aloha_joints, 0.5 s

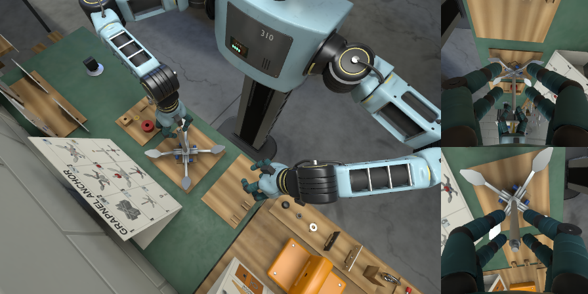R joints 85 36 -87 117 -93 91 94, 383 -77 206, -1 1 -100, -98 22 1, 21, tips 19 -19 131, 19 18 131, -19 19 131, -19 -19 131. L joints 64 85 -63 129 -72 72 44, 369 218 238, 3 -46 -89, 100 7 0, 30, tips 18 23 131, 19 -23 131, -19 -24 131, -19 23 131. Torso joints 756. Base. Camera 561 230 843, -31 -22 -92, -63 77 3
[1.109, 1.488, -1.103, 2.255, -1.260, 1.248, 0.773, 0.27, 0.018, 0.023, 0.131, 0.019, -0.023, 0.131, -0.019, -0.024, 0.131, -0.019, 0.023, 0.131, 1.492, 0.630, -1.523, 2.048, -1.619, 1.596, 1.638, 0.19, 0.019, -0.019, 0.131, 0.019, 0.018, 0.131, -0.019, 0.019, 0.131, -0.019, -0.019, 0.131, 0.756, 0.000, 0.000, 0.000]

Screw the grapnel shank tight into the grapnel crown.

[1.095, 1.488, -1.116, 2.255, -1.275, 1.230, 0.766, 0.27, 0.018, 0.023, 0.131, 0.019, -0.023, 0.131, -0.019, -0.024, 0.131, -0.019, 0.023, 0.131, 1.487, 0.577, -1.536, 1.956, -1.636, 1.585, 0.344, 0.19, 0.019, -0.019, 0.131, 0.019, 0.019, 0.131, -0.019, 0.019, 0.132, -0.019, -0.019, 0.131, 0.764, 0.000, 0.000, 0.000]
